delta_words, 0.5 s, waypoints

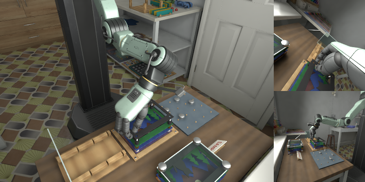R -15 491 410, -5 100 1, -79 -4 -61, 6, tips 19 45 148, 30 70 150, 9 70 150, -13 52 68. Base. Camera 1304, 0 61 79, 100 -1 0

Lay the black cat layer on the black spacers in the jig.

R right 1 down 1 near 2 tipaway 0 close 6t501521492i498489496m499488495r500500500 B500500500
